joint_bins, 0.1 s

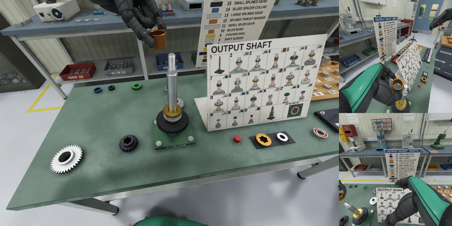R joints 125 69 -61 93 -71 86 -132, 502 -258 461, 0 61 -79, 100 0 0, 96, tips 15 -12 123, 21 106 124, 4 106 125, -13 107 122, -28 104 102. L joints 93 53 -46 110 102 -75 46, 485 73 334, -26 -56 -79, -91 42 0, 17, tips 15 -25 124, 16 -69 125, 6 -45 62, -10 -42 56, -22 -41 51. Torso joints 154. Base. Camera 193 10 430, 66 9 -75, 11 -99 -3

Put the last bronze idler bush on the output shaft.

128 128 128 128 128 128 128 255 128 128 128 128 128 128 128 128 128 128 128 128 128 128 128 128 127 125 132 125 131 132 4 128 128 128 128 128 128 128 128 128 128 128 128 128 128 128 128 128 128 128
